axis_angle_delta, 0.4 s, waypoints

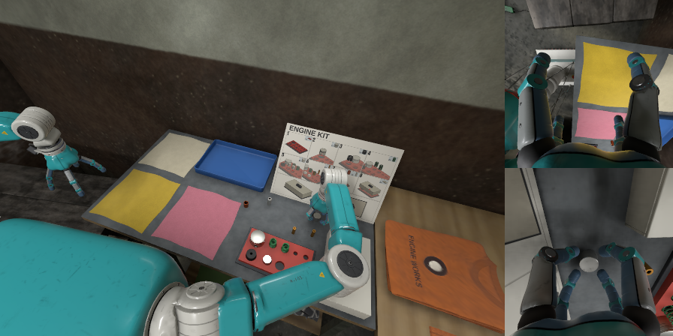R 496 -545 26, 0 0 -100, -58 81 0, 42, tips 0 -27 123, 28 0 123, 0 28 123, -28 0 123. L 343 268 203, 0 0 -100, 71 70 0, 126, tips 0 73 123, 73 0 123, 0 -73 123, -73 0 123. Base. Camera -24 -373 782, 68 12 -72, 20 -98 3

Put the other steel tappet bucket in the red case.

right position: 0.0 0.1 -0.1; gripper: 3.3; thumb: 0.0 0.5 0.0; index: -0.4 0.0 0.0; middle: 0.0 -0.4 0.0; ring: 0.4 0.0 0.0
